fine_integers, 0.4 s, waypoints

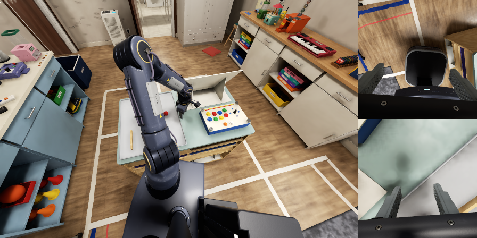R 6 -550 95, -1 0 -100, 32 95 0, 54. L 425 131 376, 0 0 -100, 0 -100 0, 110. Base. Head -83 57. Camera -20 -71 754, 7 -55 -83, -99 -12 0
631,-54958,9492,-5004,-30956,-18,5428,42514,13115,37632,-31404,0,20,11000,0,0,0,-14511,9863

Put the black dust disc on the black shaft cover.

14138,-62630,7503,-4997,-31003,-29,5428,42534,13098,37627,-31408,-1,37,11000,2,1,0,-14488,9864
